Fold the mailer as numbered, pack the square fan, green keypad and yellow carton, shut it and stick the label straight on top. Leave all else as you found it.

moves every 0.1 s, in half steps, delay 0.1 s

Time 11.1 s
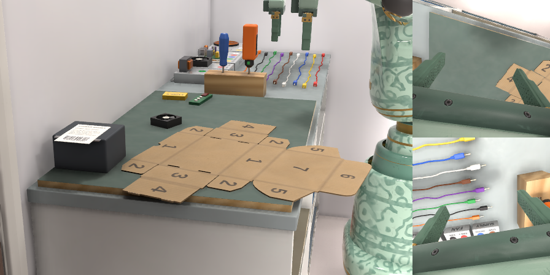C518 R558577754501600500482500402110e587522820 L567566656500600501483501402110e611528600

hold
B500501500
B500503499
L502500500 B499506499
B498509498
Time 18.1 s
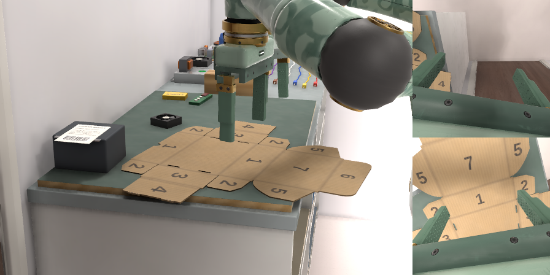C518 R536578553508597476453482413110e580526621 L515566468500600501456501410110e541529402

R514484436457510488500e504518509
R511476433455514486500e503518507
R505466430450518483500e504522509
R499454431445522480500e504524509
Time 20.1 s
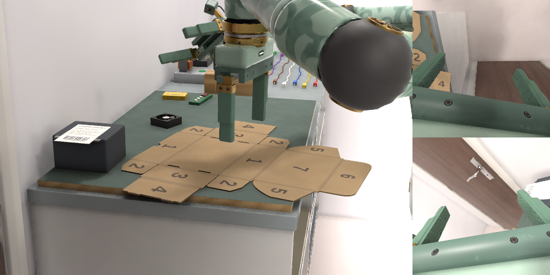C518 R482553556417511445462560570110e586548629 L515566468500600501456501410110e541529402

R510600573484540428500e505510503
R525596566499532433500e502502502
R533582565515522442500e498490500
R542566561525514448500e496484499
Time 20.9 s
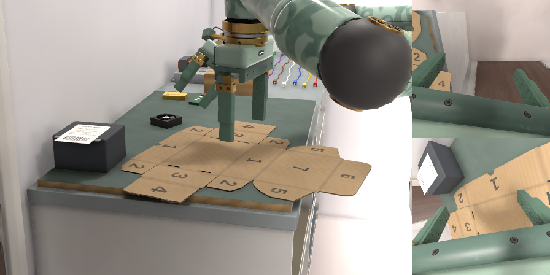C518 R493586585443581484546548575110e587547629 L515566468500600501456501410110e541528402

R556516538519492464500e496484499
R554508534518490466500e498486498
R548502529514488469500e495488497
R543498524513488473500e495488497
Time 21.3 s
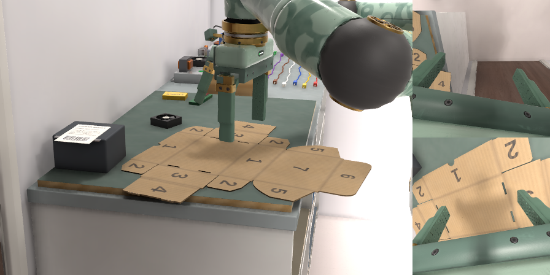C518 R506591594471596495552520583110e586544629 L515566468500600501456501410110e541528402

R537496523512488477500e498490498
R532494520510490480500e498490498
R527494515507492484500e498492498
R521494512506492487500e498494498
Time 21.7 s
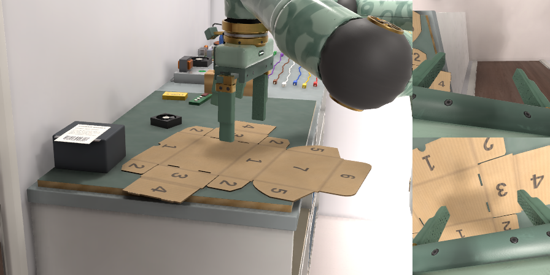C518 R514590598486599500547506588110e586542629 L515566468500600501456501410110e541528402

R514494510504494491500e498496498
R509498506503496493500
R505498503
hold
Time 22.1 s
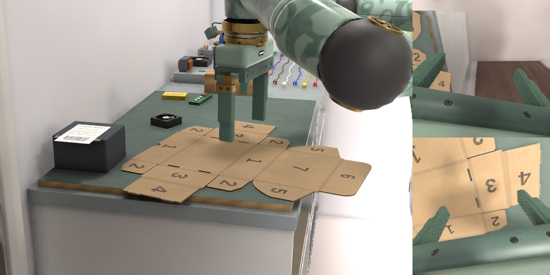C518 R517589600493600503543500590110e586541629 L515566468500600501456501410110e541529402

hold
R502476500500500500490 L510514520498538500460
R502464500 L519530543498578500500
R502504500 L517536554498590502500
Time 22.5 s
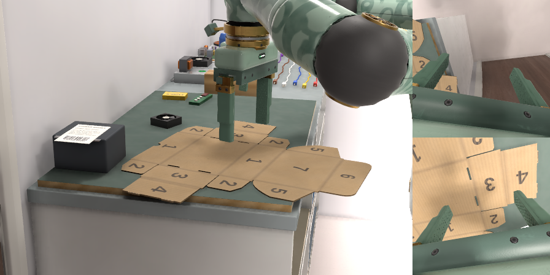C518 R517586600494600503543500590100e586540629 L516569471500600500439500421084e540528403

R500558500 L511536555500592502500
R500584500 L505538558500594502500
R502580500 L501536559500592502500
R502546500 L504534560500590502500
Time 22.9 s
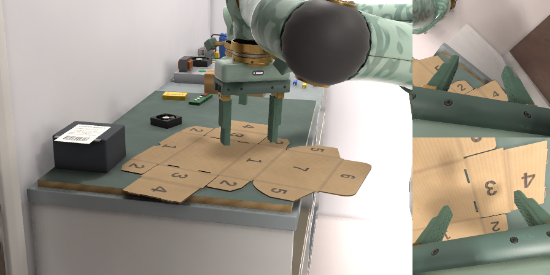C518 R517600600494600503543500590100e586548629 L518578485498600499401498486070e530524414

L508536562503592504500
R500500500 L512536561503594504500
L516536560503592504500
L520536559502592502500
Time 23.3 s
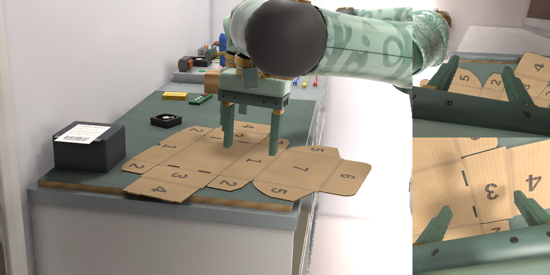C518 R517602600494600503543500590100e586549629 L520586498496600502415496553070e521526425

L526536558504592501500
L531534555504590501500
L534534550504590501500
L538536548504592501500
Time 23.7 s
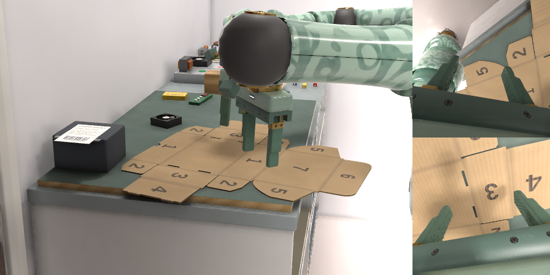C518 R517602600494600503543500590100e586549629 L526593509498600505461495592070e516530433

L539536543504592501500
L542536541504592499500
L541532535504584499500
L526520519504552499500
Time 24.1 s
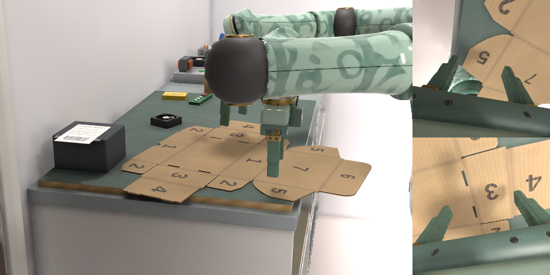C518 R517602600494600503543500590100e586549629 L535602519503600507536492593070e511541446

hold
R502498498
L502498500500500500500
L502500500
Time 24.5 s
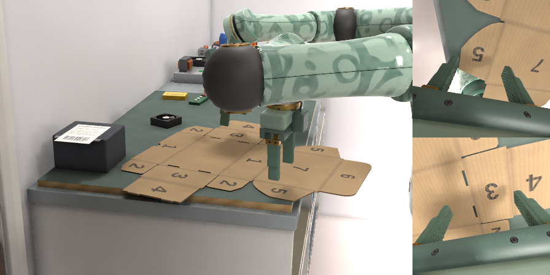C518 R517602600494600503543500590100e586549629 L536603519504600508543491590070e511542447

R502504500 L502504498
R501534494 L501524494
R500564488 L500546490
R500564490 L500552490
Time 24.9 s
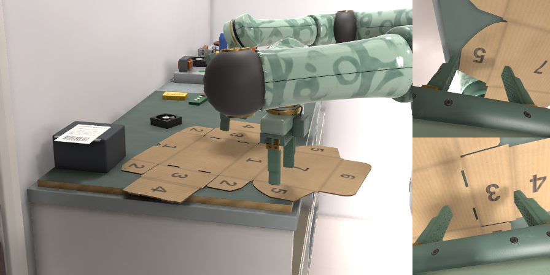C518 R517610599494600503543500590100e586554627 L536608518504600507543492590070e511546446

R501542496 L501544494
R502518500 L502524498
hold
hold
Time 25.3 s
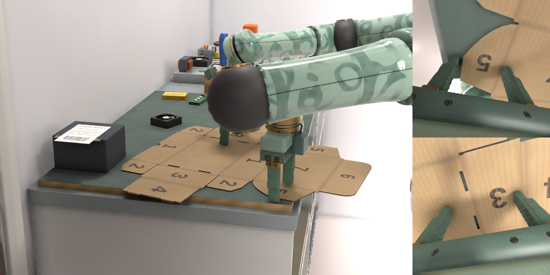C518 R517614598493600503543500590100e586556627 L536613518503600507543492590069e512549446

R502518502 L506506509
R502522502 L510500518
L510492518498500500500
L504484511489498506500
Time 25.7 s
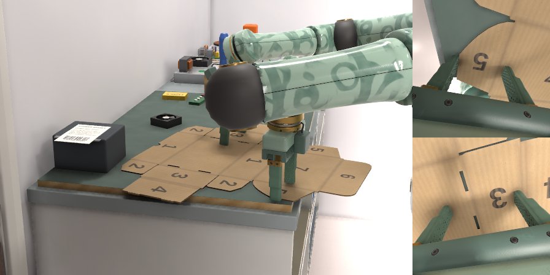C518 R517614598493600503543500590100e586557627 L538613519502600505543495590072e510548450

R502522500 L504480511480500510500
L505482513472500514500
L503484514470500514500
R502522500500502500500 L500486512476502513500
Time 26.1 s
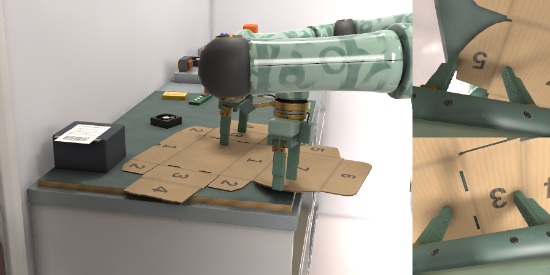C518 R517614598493600503542500591100e586557627 L538609520493598484542517589072e508539467

L493496497513502495500
L488506482552500476500
L488508480571500466500
L494504491571500468500
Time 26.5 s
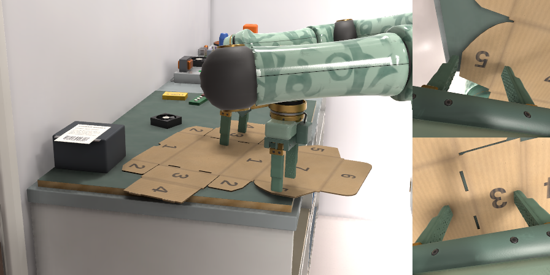C518 R517614598493600503542500591100e586557627 L537610518503600504543495590070e509544454

L501494504569500468500
L502482510568500471474
L497482505570492480500
L492486502566482491460
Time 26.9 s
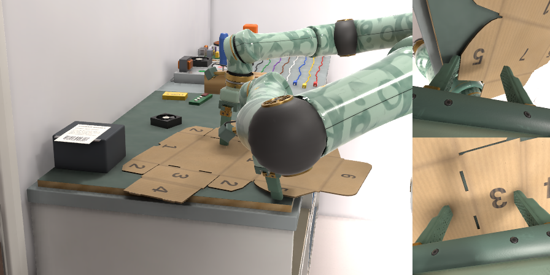C518 R517614598493600503542500591100e586557627 L537607518524578558533437570044e529554415

L491488506556474503478
R502522500 L492492512542470508473
L493498507525474505500
L492502500511482502500
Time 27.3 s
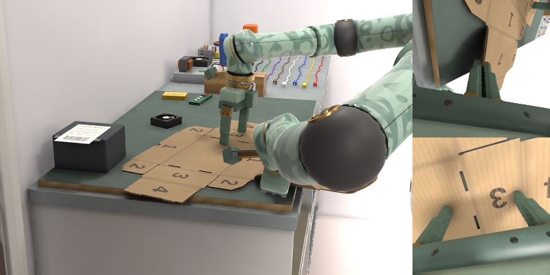C518 R517614598493600503542500591100e586557627 L536606519507556582524419553002e538552405

L492500500
hold
hold
hold
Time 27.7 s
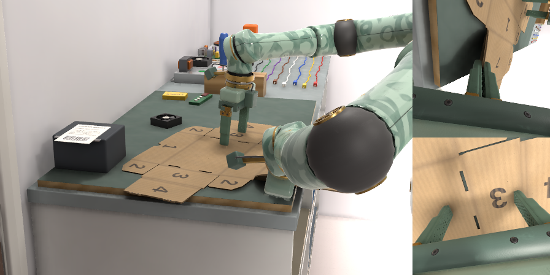C518 R517614598493600503542500591100e586557627 L535606519505555583523418553002e539552405

R505516507493500503500 L492484500497496482500
R509508515485500507482 L490468502495496464500
R512506522475500509500 L482458503495494452500
R513506526470500512500 L476452505497490443500
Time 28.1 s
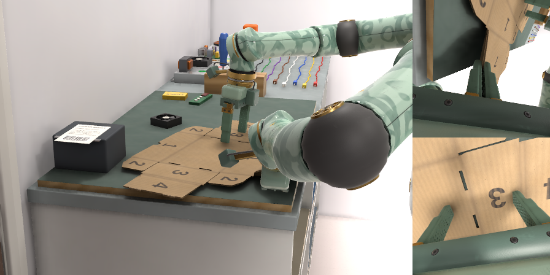C518 R518613600489599494542510590080e591558631 L533600519517555582503417555002e537550405

R512508522466498515482 L469446508500486437500
R514512528464498515500 L461446512501482431500e482494514
R512512522461498518481 L454448517500476427500
R513518526461500518500 L449454520498468427500
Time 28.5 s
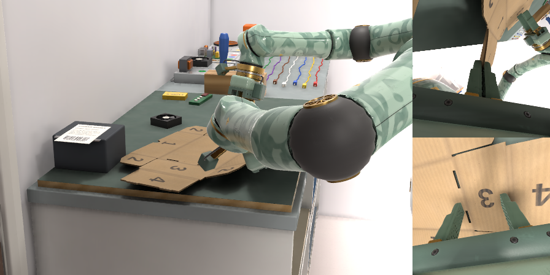C518 R520611604479594473539533586046e600562636 L527590521532544584462424553002e535550408

R509518517460498516483 L446462525494464428500
R509522517464498513500 L442470526490460429500
R505518505472498512490 L439476530484456430500e489516516
R505520503485500505500 L439484532479456435500e489520516
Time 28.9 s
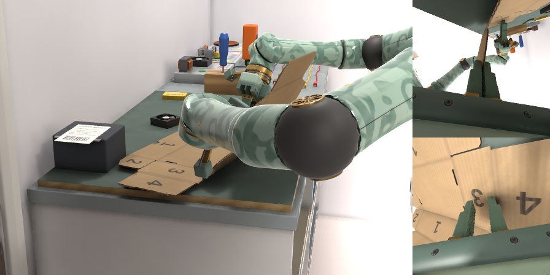C518 R522611608468580449532560573012e610568639 L516581525531530590417461541002e531551411

L437492535473458436500e479510527
L436500537469464437500e466496537
L434508539466470439500e455486551
L435516541464476440500
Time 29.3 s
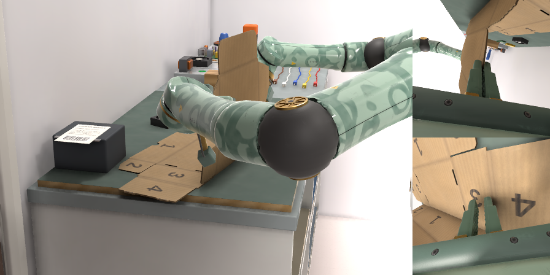C518 R522611609466576445530564571012e612570639 L501578532521536591403518516002e524552420

L434528539462482440500e452500577
L440540536462486442500e459518583
L449548530465486448500e465526584
L458552526469488453500e474528578
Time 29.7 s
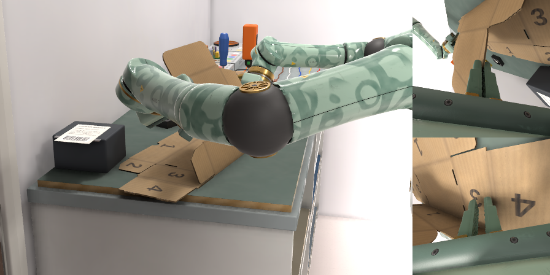C518 R522611609466576445530564570011e612570639 L487581539530548583418558497002e515554437

L475548519475492466500e484524562
L492540510484496481500e493520536
L516520497500502502500e509524492
L538494485520512529500e523528451
